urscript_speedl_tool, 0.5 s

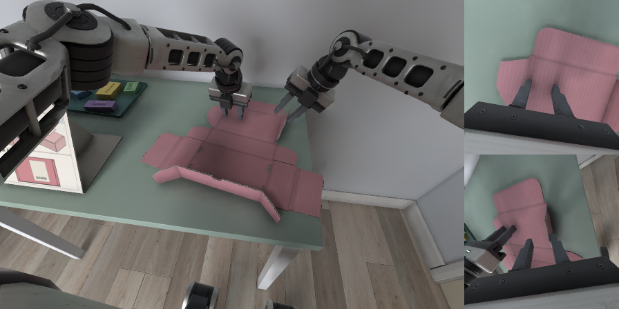R 147 366 458, -43 89 16, 84 46 -30, 34. L 3 417 519, 8 97 23, 94 0 -34, 40. Base. Head 12 50. Camera 434, 0 76 64, 100 0 0

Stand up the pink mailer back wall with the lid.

speedl(in_tool([0.001, 0.082, 0.004, 0.38, 0.01, 0.00]), a=5) # right
rq_move(189) # right
speedl(in_tool([0.000, 0.000, 0.000, 0.00, 0.00, 0.00]), a=5) # left
rq_move(162) # left
set_base([0.000, 0.000, 0.000])
set_head([0.00, 0.00])
